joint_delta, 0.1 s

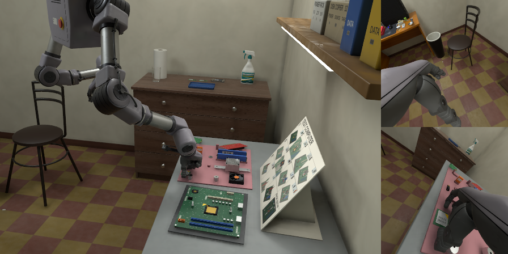R joints -30 38 95 71 -36 -56, 257 -417 4, -1 0 -100, 81 59 0, 30, tips 15 15 109, 24 77 110, 5 44 74, -11 40 66, -27 37 60. L joints -29 -2 123 -27 -99 139, 219 359 139, 39 3 -92, 69 -67 27, 96, tips 15 12 123, 26 -105 124, 5 -106 125, -16 -106 122, -40 -102 103. Torso joints 618. Base. Camera -482 -1388 713, 56 73 -38, 80 -59 4

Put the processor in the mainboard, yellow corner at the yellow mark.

R501497496496500499493t500505500i499495500m500500500r500500500l500500500 L499500501500499500500 B500500500
